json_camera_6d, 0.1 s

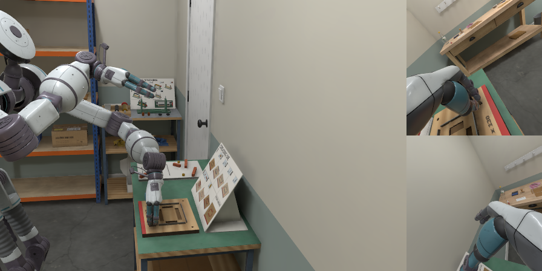R -219 -183 1546, 83 34 44, 37 27 -89, 119, tips 21 -14 152, 30 130 154, 6 130 155. L -216 359 1711, -3 96 27, -22 -27 94, 0, tips 21 -48 153, 34 -66 155, 9 -67 154. Base. Camera 1729, 3 -95 -30
{"right": {"position": [-0.219, -0.183, 1.546], "rotation": [0.426, -0.900, -0.093, 0.368, 0.266, -0.891], "gripper": 0.119, "thumb": [0.021, -0.014, 0.152], "index": [0.030, 0.130, 0.154], "middle": [0.006, 0.130, 0.155]}, "left": {"position": [-0.216, 0.359, 1.711], "rotation": [-0.976, 0.033, -0.217, -0.218, -0.267, 0.939], "gripper": 0.000, "thumb": [0.021, -0.048, 0.153], "index": [0.034, -0.066, 0.155], "middle": [0.009, -0.067, 0.154]}, "base": [0.000, 0.000, 0.000]}

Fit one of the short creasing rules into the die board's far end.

{"right": {"position": [-0.219, -0.183, 1.546], "rotation": [0.426, -0.900, -0.093, 0.368, 0.266, -0.891], "gripper": 0.119, "thumb": [0.021, -0.014, 0.152], "index": [0.030, 0.130, 0.154], "middle": [0.006, 0.130, 0.155]}, "left": {"position": [-0.216, 0.362, 1.712], "rotation": [-0.976, 0.034, -0.217, -0.218, -0.267, 0.939], "gripper": 0.000, "thumb": [0.021, -0.056, 0.151], "index": [0.033, -0.062, 0.153], "middle": [0.008, -0.062, 0.152]}, "base": [0.000, 0.000, 0.000]}
